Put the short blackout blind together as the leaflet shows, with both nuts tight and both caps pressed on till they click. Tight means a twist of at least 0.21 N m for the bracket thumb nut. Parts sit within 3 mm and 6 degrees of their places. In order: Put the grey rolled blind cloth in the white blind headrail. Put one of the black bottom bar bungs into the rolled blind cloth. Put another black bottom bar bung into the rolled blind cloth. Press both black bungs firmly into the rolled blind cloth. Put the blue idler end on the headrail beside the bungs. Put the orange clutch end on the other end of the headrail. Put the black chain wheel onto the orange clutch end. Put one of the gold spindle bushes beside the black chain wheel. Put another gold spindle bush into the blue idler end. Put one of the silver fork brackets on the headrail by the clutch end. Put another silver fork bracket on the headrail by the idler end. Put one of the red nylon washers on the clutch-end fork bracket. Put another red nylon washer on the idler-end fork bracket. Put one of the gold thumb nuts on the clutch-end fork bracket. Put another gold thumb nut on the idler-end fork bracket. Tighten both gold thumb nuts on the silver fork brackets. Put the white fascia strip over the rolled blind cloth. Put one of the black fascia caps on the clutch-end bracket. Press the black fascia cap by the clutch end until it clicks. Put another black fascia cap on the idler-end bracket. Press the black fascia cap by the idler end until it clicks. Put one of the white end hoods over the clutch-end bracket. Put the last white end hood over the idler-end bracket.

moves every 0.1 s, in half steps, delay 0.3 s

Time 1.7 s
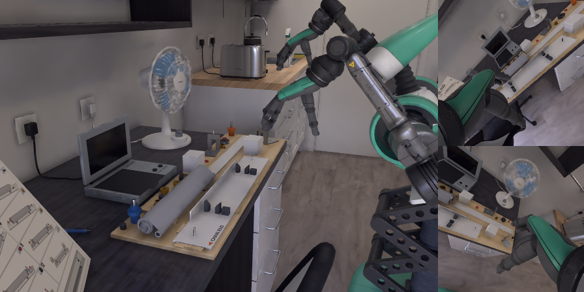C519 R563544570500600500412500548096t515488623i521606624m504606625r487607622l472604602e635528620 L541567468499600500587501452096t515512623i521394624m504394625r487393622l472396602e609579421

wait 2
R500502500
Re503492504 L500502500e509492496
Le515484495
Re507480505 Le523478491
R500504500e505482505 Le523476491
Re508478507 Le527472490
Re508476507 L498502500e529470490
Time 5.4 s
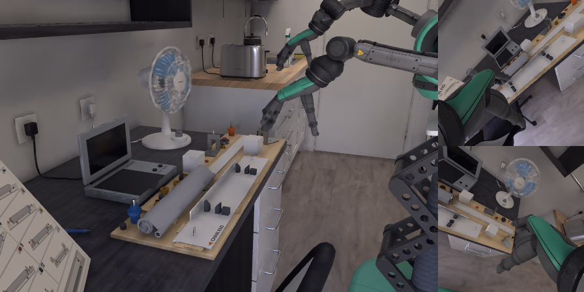C519 R563544570500600500412500548096t515488623i521606624m504606625r487607622l472604602e645489620 L542567468499600500587501451096t515512623i521394624m504394625r487393622l472396602e633530411

L500498500 B508505511
B516509522
B524514532
B530517540
B535521547
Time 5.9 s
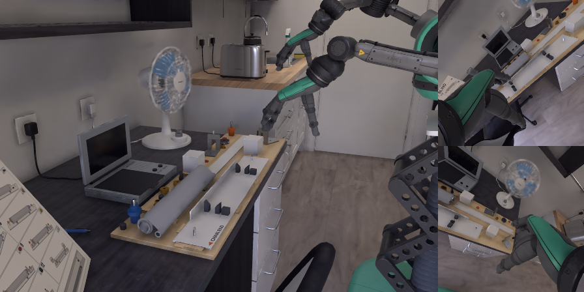C519 R562544568500600500412500547096t515488623i521606624m504606625r487607622l472604602e642489620 L542566467499600500588501452096t515512623i521394624m504394625r487393622l472396602e633530410

B538523552
B540524555
B540524555
B539524554
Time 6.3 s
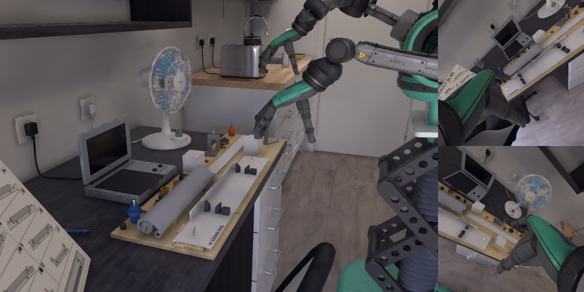C519 R544544555500600500407500537096t515488623i521606624m504606625r487607622l472604602e619489615 L535567451499600500593501462096t515512623i521394624m504394625r487393622l472396602e633530405

B537523550
B533520545
B527516538
B520512529
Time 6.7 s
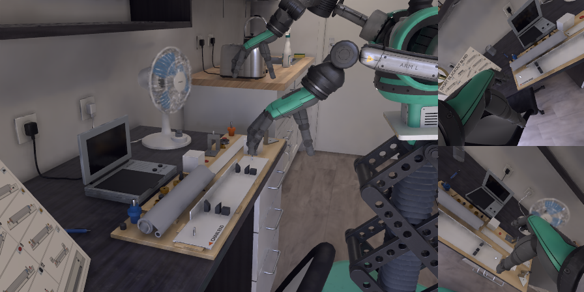C519 R522544532500600500402500522096t515488623i521606624m504606625r487607622l472604602e587489603 L529567428499600500597501477096t515512623i521394624m504394625r487393622l472396602e633530398

B513507518
hold
hold
hold
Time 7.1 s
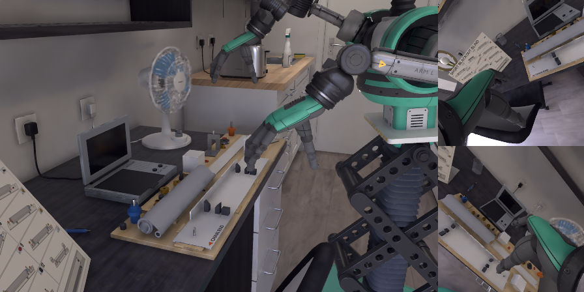C519 R508544513501600500401500511096t515488623i521606624m504606625r487607622l472604602e565489591 L527567411499600500599501488096t515512623i521394624m504394625r487393622l472396602e634530393

hold
hold
hold
Le496508501
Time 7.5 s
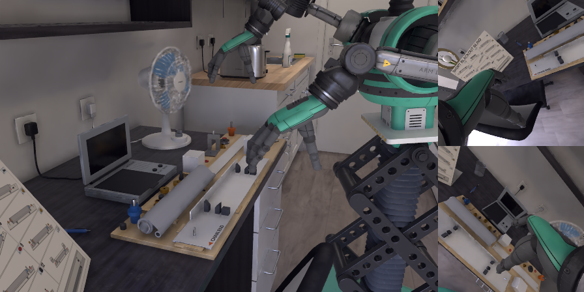C519 R507544512500600500400500510096t515488623i521606624m504606625r487607622l472604602e563489590 L528567410499600500599501489096t515512623i521394624m504394625r487393622l472396602e634530393

Le493528504
Le493550508
Le492556510
L502502500e488556513
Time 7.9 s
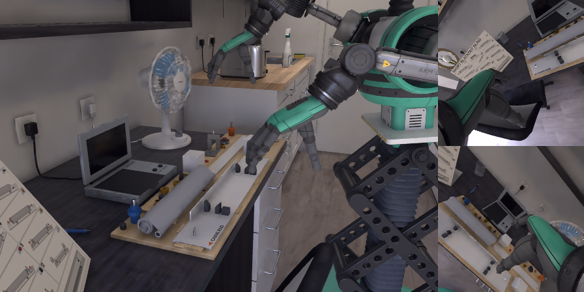C519 R507544511500600500400500510096t515488623i521606624m504606625r487607622l472604602e563489590 L527567409499600500599501489096t515512623i521394624m504394625r487393622l472396602e634530393

Le484556513
Le481556516
Le477558519
Le476558523
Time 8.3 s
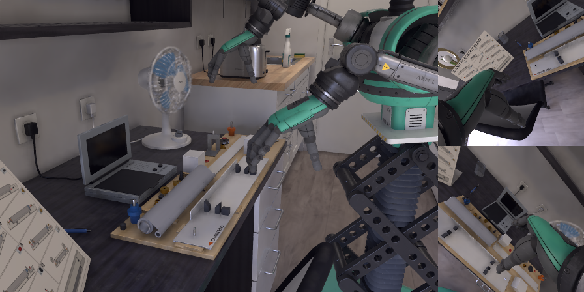C519 R507544511500600500400500510096t515488623i521606624m504606625r487607622l472604602e563489590 L528567409499600500599501489096t515512623i521394624m504394625r487393622l472396602e632541395

Le473560526
L500500500e467560529
Le464560534
L500500502e461558539
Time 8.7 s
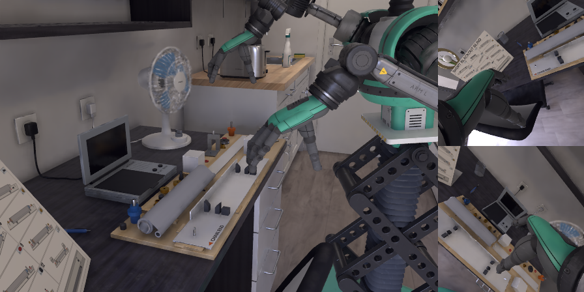C519 R507544511500600500400500510096t515488623i521606624m504606625r487607622l472604602e563489590 L528567410499600500599501489096t515512623i521394624m504394625r487393622l472396602e628553399

Le458556542
Le452554545
Le449550550
L500500502502502500500e454538544
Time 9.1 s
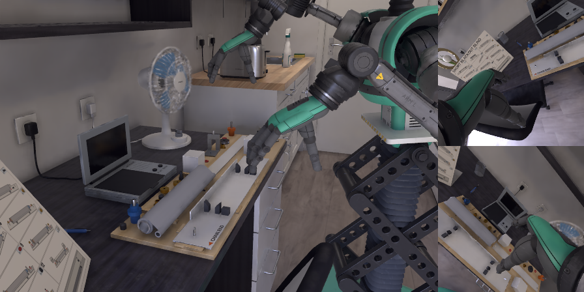C519 R507544511500600500400500510096t515488623i521606624m504606625r487607622l472604602e563489590 L527567409499600500599501490096t515512623i521394624m504394625r487393622l472396602e621566406

L500500502e473520526
hold
hold
hold
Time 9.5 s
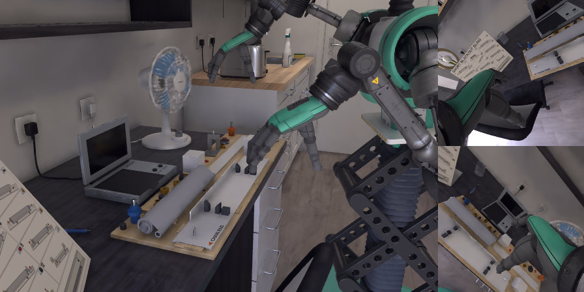C519 R507544511500600500400500510096t515488623i521606624m504606625r487607622l472604602e563489590 L527567410499600500599501489096t515512623i521394624m504394625r487393622l472396602e611576415

Lr500501500
Li501500500m501500500r500518501l500505503
Li502500500r501547490l503533506
Li502500500m502500500r502562461l507560489
Lr502544450l507557460
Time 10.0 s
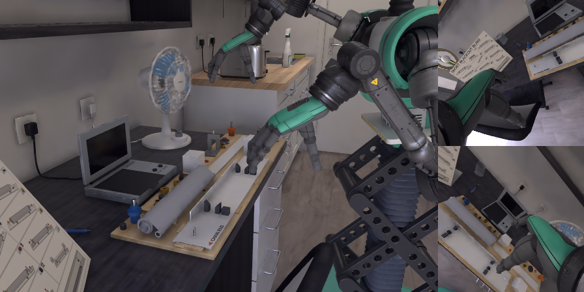C519 R507544511500600500400500510096t515488623i521606624m504606625r487607622l472604602e563489590 L528567410499600501599501489096t515512623i521394624m504394625r487393622l472396602e610577416

Lr501518458l502529455
Ll501506472
Lr501500493
R500500502 L498500502t500498501i501505501m500502500r501500497l501500495
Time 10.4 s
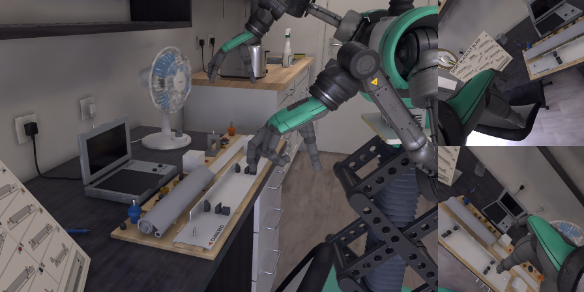C519 R507544511500600500400500510096t515488623i521606624m504606625r487607622l472604602e563489590 L528567410499600501599501489096t515512623i523394624m506394625r489458587l478456591e610577416

R502500510 L489508515t500493501i501511501m500508500
R503500522 L476518532500502500500t500489501i500507501m500512500r500500499
R504498536 L460532553498504502500t500493501i500505500m500511500
R505498544 L445542571499508504500t500495500i500504500m500505500
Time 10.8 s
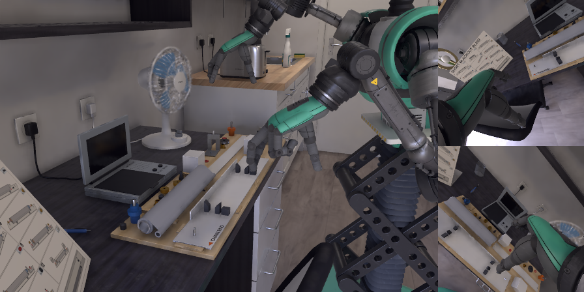C519 R507544511500600500400500510096t515488623i521606624m504606625r487607622l472604602e563489590 L527567410499600501599501489096t515512623i523396625m506394625r490460567l479462563e610577416

R506500538 L438548583501508504500t500495501i500503500
R503500526 L436550585501508504500t500478501i499509501m500508500r500500498l500499498
R501500512 L436550583501508504500t500499500i500501500m500501500r499500500l500499500
R501500504 L436552583501508504500t500486499i500508500m500508499r500500499l500500499
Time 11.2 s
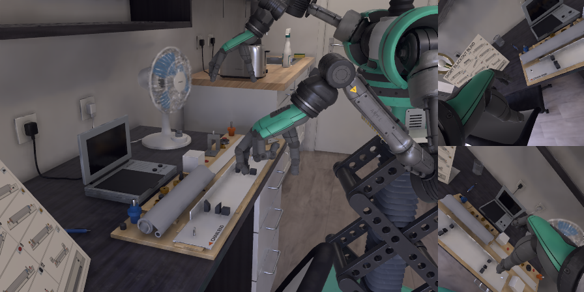C519 R508544518500600500400500510096t515488623i521606624m504606625r487607622l472604602e565489596 L520573420498600500599502486081t515502625i524406626m506407625r490460566l479461560e609578418

L436550585501508506500t500509499i500497499m500497500r500500501l500500501e465516536
L436550585501508506500
L436550585501508506500
L436550585501508506500
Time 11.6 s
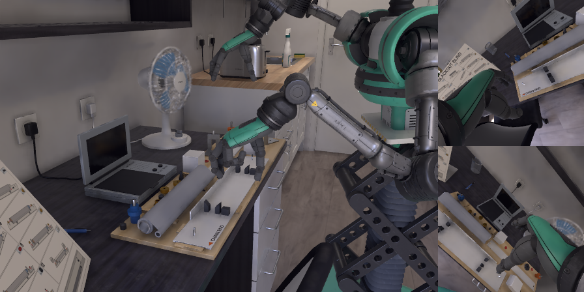C519 R508544521500600500400500510096t515488623i521606624m504606625r487607622l472604602e566489599 L506583437496600501598504480066t515492625i524411626m506411625r490460565l479461559e602580422

L436552585501508506500
L436552585501508504500
L436550583501508504500
L438548583501506506500
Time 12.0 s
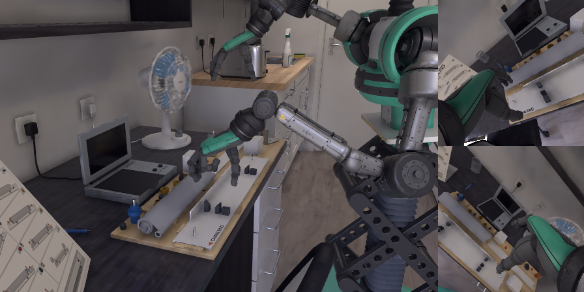C519 R508544521500600500400500510096t515488623i521606624m504606625r487607622l472604602e566489599 L493594454493600502596507474075t515498625i523408625m506408625r490460566l478461560e594582430

L444544575501506506500
L452538565501506504500
L463528547501504504500
L476520532
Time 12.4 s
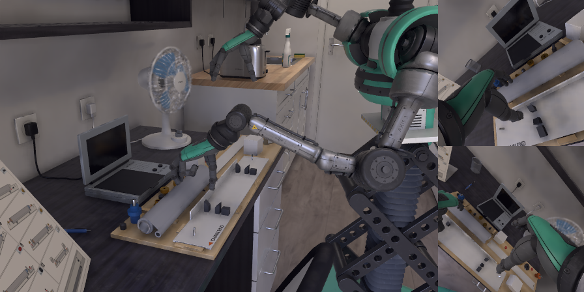C519 R508544521500600500400500510096t515488623i521606624m504606625r487607622l472604602e566489599 L480604471491600503595509469075t515498625i523408625m506408625r490460566l478461560e584583440

L489510515500502502500
L497502505
hold
L500500500
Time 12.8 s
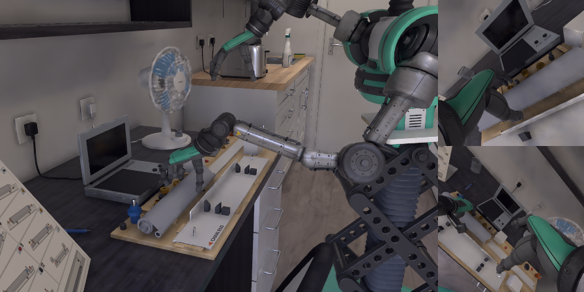C519 R508544521500600500400500510096t515488623i521606624m504606625r487607622l472604602e566489599 L472610482489599503593511466075t515498625i523408625m506408625r490460566l478461560e578581447

hold
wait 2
L500510500
L502524502500500502500
L502540502
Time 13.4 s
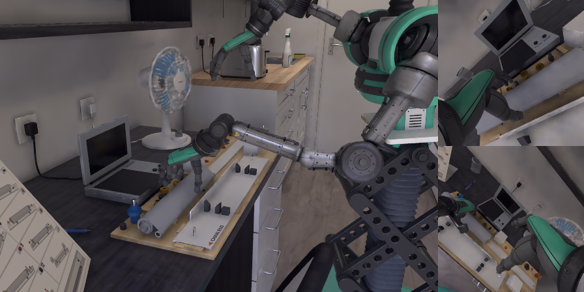C519 R508544521500600500400500510096t515488623i521606624m504606625r487607622l472604602e566489599 L471611482489599503593512466075t515498625i523408625m506408625r490460566l478461560e578581448

L500544502
L500534500
L500520500
L500508500
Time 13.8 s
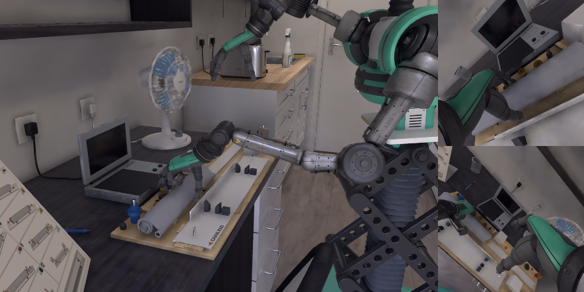C519 R508544521500600500400500510096t515488623i521606624m504606625r487607622l472604602e566489599 L471616483488599504593512466075t515498625i523408625m506408625r490460566l478461560e579582448

hold
hold
hold
L502500500500498500500
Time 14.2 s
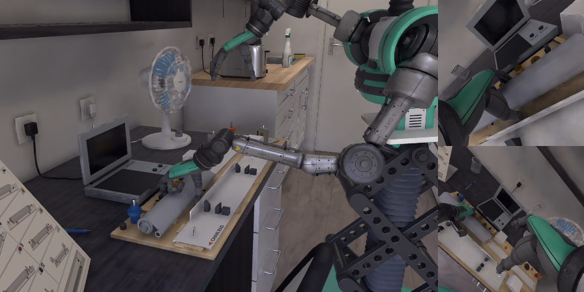C519 R508544521500600500400500510096t515488623i521606624m504606625r487607622l472604602e566489599 L471620483488599504593512465075t515498625i523408625m506408625r490460566l478461560e579583449

Lt500497500i500506500m500505500
hold
Lt500497500i500506500m500505500
Lt500497500i501500500m500505500
L500498500t500497500m501500500
Lt500497500m500499500
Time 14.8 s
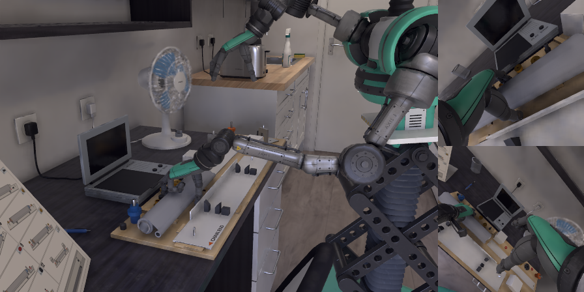C519 R508544521500600500400500510096t515488623i521606624m504606625r487607622l472604602e566489599 L471621483488599504593512466070t515496625i523412625m506412625r490460566l478461560e580583449

Lt500497500m500499500
Lt500496500
hold
Lt500497500
Lt500497500i499503501m500503500
Lt500487499i499508500m500507499r500500498l501500498
Lt501477497i499513500m500512498r500500497
Lt501474496i499514499m500513498l501500497
L500492500t502473495i499515499m500514498r500500497
L502478502r500500497l501500498
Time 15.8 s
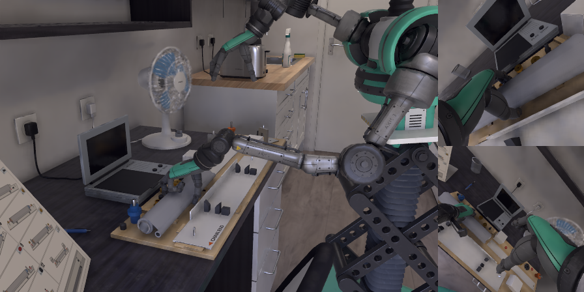C519 R508544521500600500400500510096t515488623i521606624m504606625r487607622l472604602e566489599 L471620483488599503593512466060t515489625i524414626m506414625r490460565l479461559e580583449

L512458510l500500498
L529442522t501473495r500500497l500500498
L553438536
L575446546r500499497l500499498
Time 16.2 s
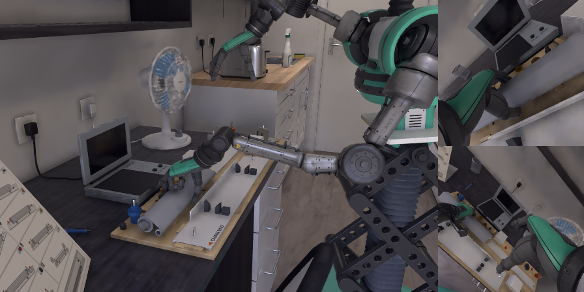C519 R508544521500600500400500510096t515488623i521606624m504606625r487607622l472604602e566489599 L471618483488599503593512466059t516488625i524415625m507415625r490460561l479460556e579583449

L592464548
L601480544e567528506
L598494539r499499498l500499498
L591506534
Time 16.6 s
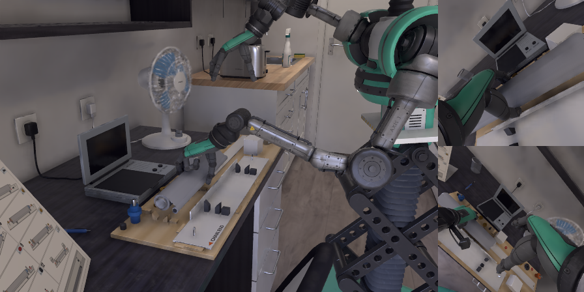C519 R508544521500600500400500510096t515488623i521606624m504606625r487607622l472604602e566489599 L483607491488599504593513466059t515488625i524415625m507415625r490459558l479460553e585585448

L573512527
L551512518r500498499
L528508508
hold
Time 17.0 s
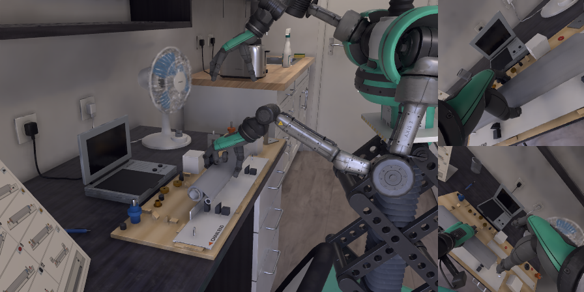C519 R508544521500600500400500510096t515488623i521606624m504606625r487607622l472604602e566489599 L502607498488599504593513466059t515488625i524415625m507415625r490458556l478459551e599590449

L502500502
hold
L500498500498500500500
hold
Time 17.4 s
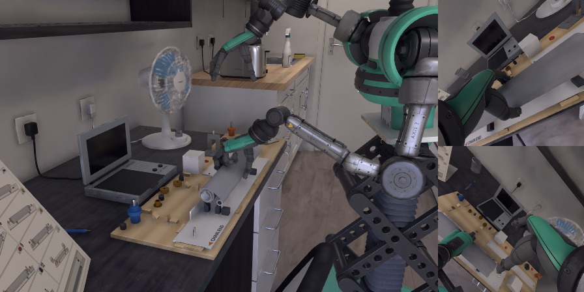C519 R508544521500600500400500510096t515488623i521606624m504606625r487607622l472604602e566489599 L508608500488599504593513466059t515488625i524415625m507415625r490457556l478459551e605591449

hold
hold
hold
hold
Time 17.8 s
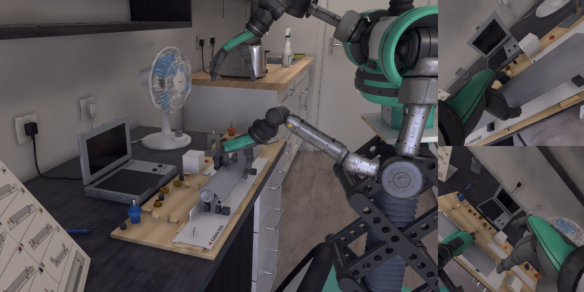C519 R508544521500600500400500510096t515488623i521606624m504606625r487607622l472604602e566489599 L507609500488599503593512466059t515488625i524415625m507415625r490457556l478459551e604591449

hold
hold
hold
L502496502
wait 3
L502504500
L502512502
L502522502500500498500
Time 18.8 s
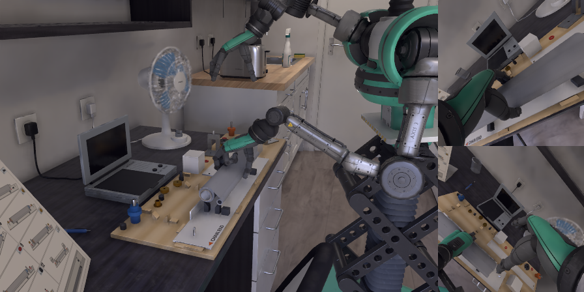C519 R508544521500600500400500510096t515488623i521606624m504606625r487607622l472604602e566489599 L508608500488599503593512466059t515488625i524415625m507415625r490457556l478459551e604591449

L502524502
L502524500
L502518500
L500512500
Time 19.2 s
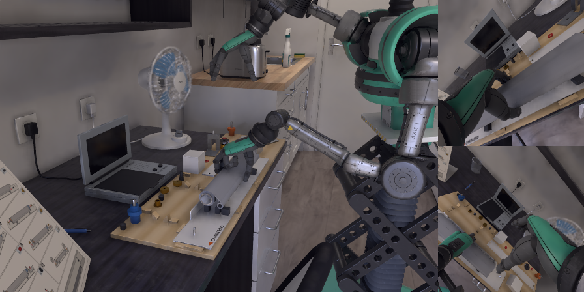C519 R508544521500600500400500510096t515488623i521606624m504606625r487607622l472604602e566489599 L508612500489599503593511466059t515488625i524415625m507415625r490457556l478459551e605592449

L500506500
L500502500
hold
hold
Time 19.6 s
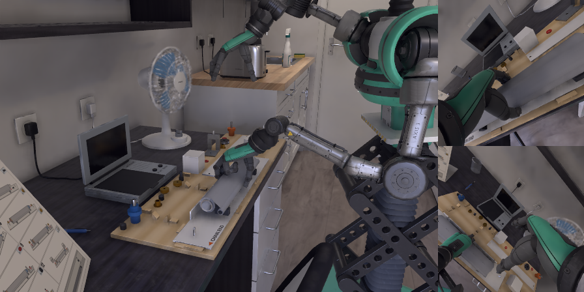C519 R508544521500600500400500510096t515488623i521606624m504606625r487607622l472604602e566489599 L508616501489599503593511466059t515488625i524415625m507415625r490457556l478459551e606592449

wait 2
L502500500t501486499i500507500m499507499
Lt500501500i500501500m500501500
Li500499500m500499500
Lt500501500i500499500m500499500
Lt500501500i500498500m500498500
Lt500502500i500498500m500498500
Lt500507500i500495500m500495500r500502503l500501501
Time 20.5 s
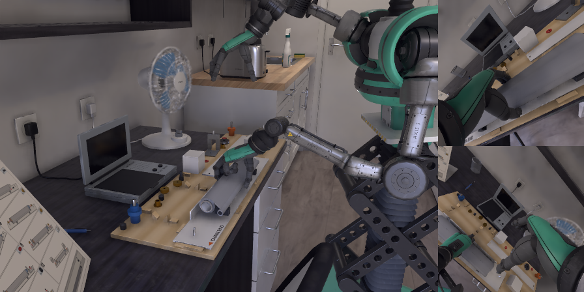C519 R508544521500600500400500510096t515488623i521606624m504606625r487607622l472604602e566489599 L508616501489599503593512466062t515490625i524413625m506413626r490457556l478459551e607592449

Lt500506500r500501503l501502505
Lt500504500i500498500m500498500r500502507l500501504
Li500502500m500502500l500501503
L500494500l500500502
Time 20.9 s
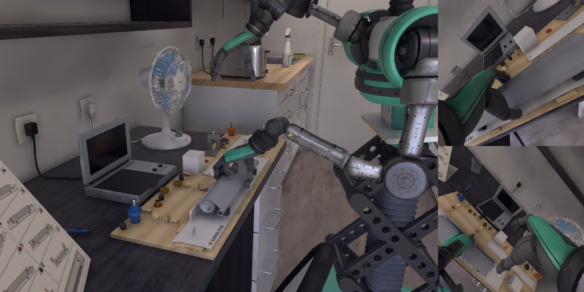C519 R508544521500600500400500510096t515488623i521606624m504606625r487607622l472604602e566489599 L508616500489599503593512466071t515494625i524409625m506409626r490458557l478459552e607592449

L500486500r500500503
L500468500l501500502
L500452500r500500502
L502444500l500500502
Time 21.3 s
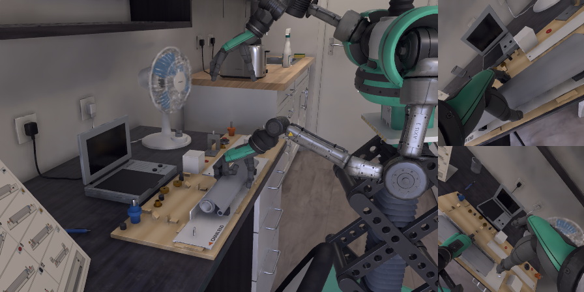C519 R508544521500600500400500510096t515488623i521606624m504606625r487607622l472604602e566489599 L508616500489599503593512466072t515497625i524410625m506410626r490459563l478461556e607592449

L502450500l500500502
L502466500
L500484500
L500496500
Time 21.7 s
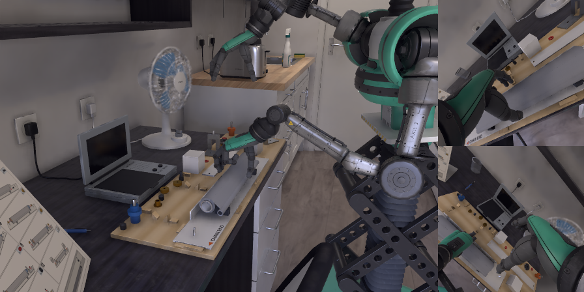C519 R508544521500600500400500510096t515488623i521606624m504606625r487607622l472604602e566489599 L508606500489599503593512466072t515497625i524410625m506410626r490459565l478461558e604591449

hold
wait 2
R501500496496500499500
R503502485489502496500
R503506475482504494500
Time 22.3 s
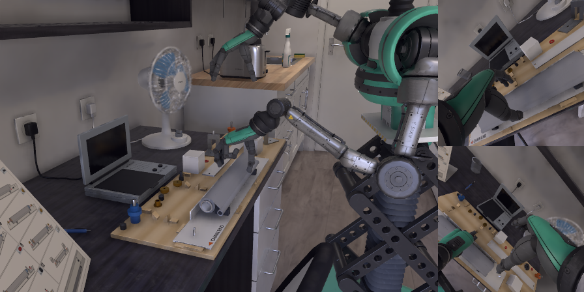C519 R508544521500600500400500510096t515488623i521606624m504606625r487607622l472604602e566489599 L508603500489599503593512466072t515497625i524410625m506410626r490459566l478461559e602591449

R505510464476506493500
R507510454467508491500e485532499
R507508445460512486500e484540501
R506506440453516481500e482550502
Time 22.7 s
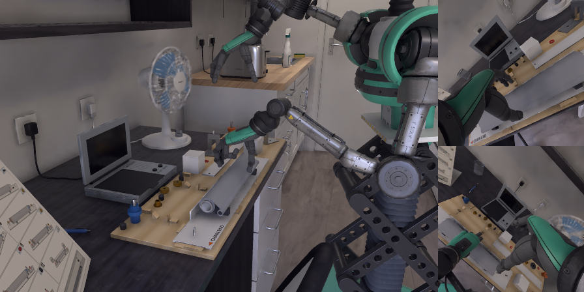C519 R509545517503600491401504512096t515488623i521606624m504606625r487607622l472604602e565491599 L508603500489599503593512466072t515497625i524410625m506410626r490459566l478461559e602591449

R507500435446518477500e482554502
R506496433441522472500e484562503
R500488434436526467500e487568505
R495480436431530461500e488576501
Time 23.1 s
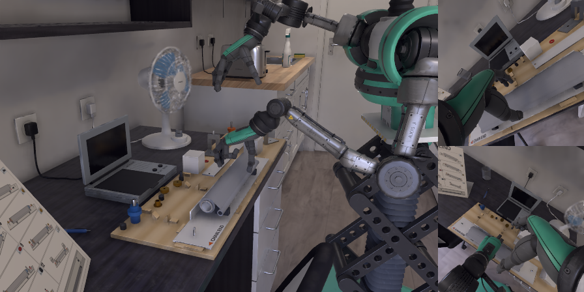C519 R511546504512592462404520517096t515488623i521606624m504606625r487607622l472604602e562498599 L508603500489599503593512466072t515497625i524410625m506410626r490459566l478461559e602591449

R488478443427534454500e493586504
R476470456423540447500e496590501
R462466473420544441500e505594505
R453464491414546432500e511598506
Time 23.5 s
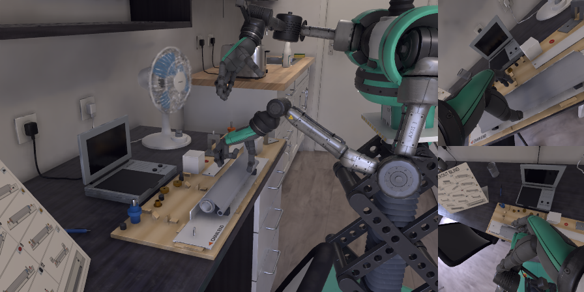C519 R511542489521560422417552518096t515488623i521606624m504606625r487607622l472604602e559512599 L509603500489599503593512466072t515497625i524410625m506410626r490459566l478461559e602591449

R467444507405542420500e522584518
R494424518404532414500e527560531
R514408528409520415500e529536541
R515410542413516416500e529526543
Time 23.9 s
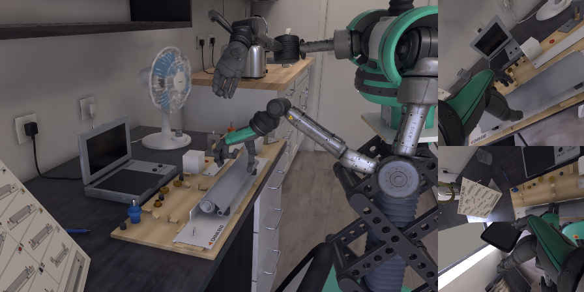C519 R503532484505499400454589496096t515488623i521606624m504606625r487607622l472604602e559531600 L508603500489599503593512466072t515497625i524410625m506410626r490459566l478461559e602591449

R501416555414514414500e531522542
R490430568417514409500e531520540
R482448577421512406500e533520540
R477470583424512404500e535520538
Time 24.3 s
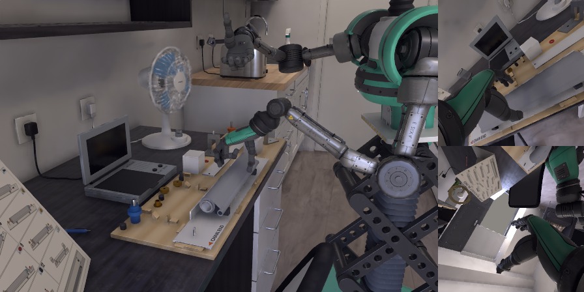C519 R502512491471446421506581442096t515488623i521606624m504606625r487607622l472604602e565540607 L508603500489599503593512466072t515497625i524410625m506410626r490459566l478461559e602591449

R473490583426512403500e536518535
R472512581430512402500
R477534576434512401500
R484552571439512403500
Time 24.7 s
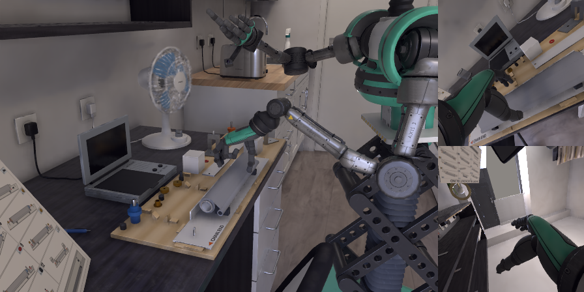C519 R495503509425449458536521409096t515488623i521606624m504606625r487607622l472604602e571543616 L508603500489599503593512466072t515497625i524410625m506410626r490459566l478461559e602591449

R495566562443512404500e537512529
R504578556446512407500e538512527
R509598563447518403500e543510530
R513614583446528397500
